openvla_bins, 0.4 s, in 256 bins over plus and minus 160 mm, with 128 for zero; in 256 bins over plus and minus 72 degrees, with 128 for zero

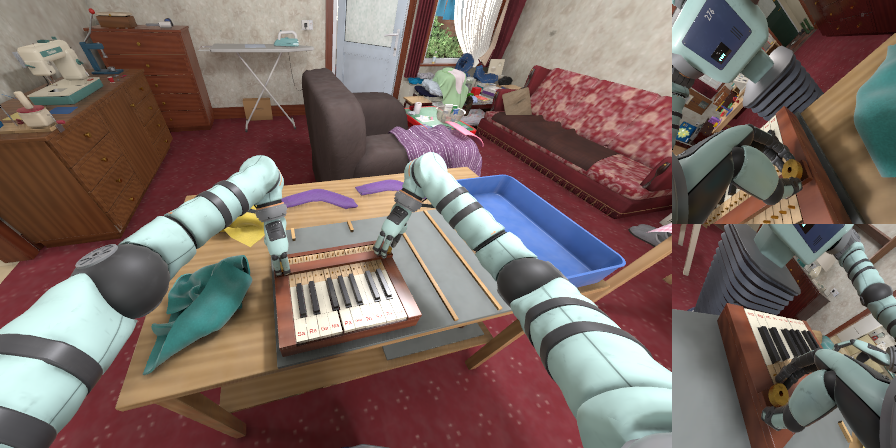R 132 62 608, -4 72 69, -74 44 -50, 32, tips 13 17 104, 20 62 106, 6 62 105. L -129 97 555, -3 73 69, -42 -63 65, 16, tips 12 -24 104, 20 -54 105, 5 -52 104. Base. Head -12 33. Camera 547, 4 -72 -69

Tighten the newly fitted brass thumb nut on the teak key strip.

128 128 128 128 128 128 102 128 128 128 128 128 128 128 128 128 128 128 127 129 109 110 71 127 135 130 128 123 129 128 124 129 128 128 128 128 128
